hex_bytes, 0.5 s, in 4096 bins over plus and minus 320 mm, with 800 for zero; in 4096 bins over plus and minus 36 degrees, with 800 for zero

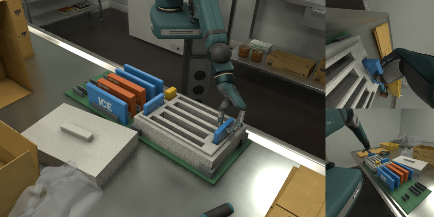R 213 624 736, -37 83 -43, 78 2 -62, 13, tips 16 34 124, 21 61 125, 5 61 125. Base. Camera 745, 1 60 80, 100 -2 0

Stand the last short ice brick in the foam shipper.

7FE800806800800800FEE800800800800800800800800800800800800
